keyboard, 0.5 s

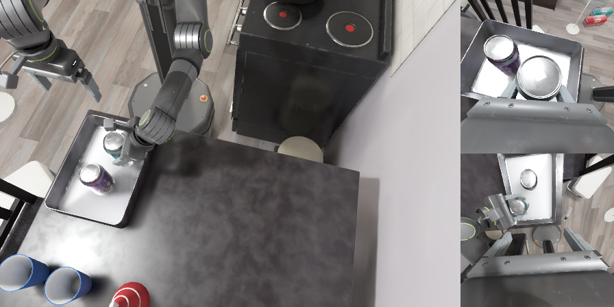R -334 576 397, 0 100 0, -97 0 23, 110. L -278 786 345, -64 77 4, 6 -1 100, 65. Camera 891, 4 92 40, 100 -4 0

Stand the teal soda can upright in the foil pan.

L> f39 x8
